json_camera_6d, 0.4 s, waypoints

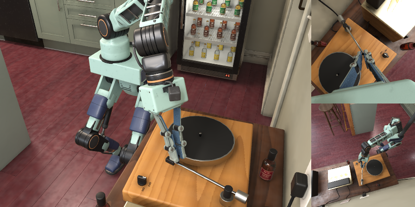R 53 121 721, 22 94 25, -82 32 -47, 10. Camera 644, 0 -82 -57
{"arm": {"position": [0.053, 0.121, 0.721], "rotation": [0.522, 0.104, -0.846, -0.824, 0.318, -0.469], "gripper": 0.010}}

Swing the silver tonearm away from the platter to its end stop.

{"arm": {"position": [0.035, 0.142, 0.694], "rotation": [0.629, 0.058, -0.776, -0.731, 0.385, -0.564], "gripper": 0.007}}
